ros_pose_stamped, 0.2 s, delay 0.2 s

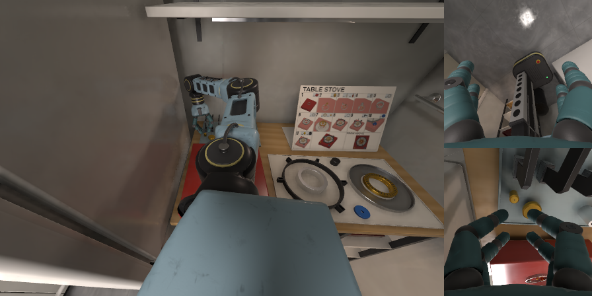R 222 -675 917, -18 22 -96, -96 -27 12, 24, tips 19 -20 131, 19 20 131, -19 20 131, -19 -20 131. L 155 458 1133, -4 7 -100, 83 -55 -7, 112, tips 19 66 131, 19 -66 131, -19 -66 131, -19 66 131. Base. Head -83 45. Camera 60 -82 1396, 9 -70 -71, -99 -12 0
right_pose: {position: {x: 0.2223, y: -0.6747, z: 0.9168}, orientation: {x: -0.784, y: 0.605, z: 0.138, w: 0.031}}
right_gripper: {position: 0.0240}
right_thumb: {thumb_x: 0.0186, thumb_y: -0.0201, thumb_z: 0.1311}
right_index: {index_x: 0.0186, index_y: 0.0201, index_z: 0.1312}
right_middle: {middle_x: -0.0186, middle_y: 0.0201, middle_z: 0.1312}
right_ring: {ring_x: -0.0186, ring_y: -0.0201, ring_z: 0.1313}
left_pose: {position: {x: 0.1553, y: 0.4582, z: 1.1334}, orientation: {x: -0.880, y: -0.473, z: 0.003, w: 0.041}}
left_gripper: {position: 0.1117}
left_thumb: {thumb_x: 0.0186, thumb_y: 0.0661, thumb_z: 0.1311}
left_index: {index_x: 0.0186, index_y: -0.0661, index_z: 0.1310}
left_middle: {middle_x: -0.0186, middle_y: -0.0661, middle_z: 0.1310}
left_ring: {ring_x: -0.0186, ring_y: 0.0661, ring_z: 0.1310}
base: {forward: 0.0000, left: 0.0000, turn_left: 0.000}
head: {pan: -1.448, tilt: 0.791}

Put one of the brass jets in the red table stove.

right_pose: {position: {x: 0.2290, y: -0.6765, z: 0.9116}, orientation: {x: -0.743, y: 0.653, z: 0.139, w: 0.038}}
right_gripper: {position: 0.0245}
right_thumb: {thumb_x: 0.0186, thumb_y: -0.0198, thumb_z: 0.1312}
right_index: {index_x: 0.0186, index_y: 0.0204, index_z: 0.1313}
right_middle: {middle_x: -0.0186, middle_y: 0.0204, middle_z: 0.1313}
right_ring: {ring_x: -0.0186, ring_y: -0.0204, ring_z: 0.1314}
left_pose: {position: {x: 0.1556, y: 0.4580, z: 1.1334}, orientation: {x: -0.880, y: -0.473, z: 0.003, w: 0.041}}
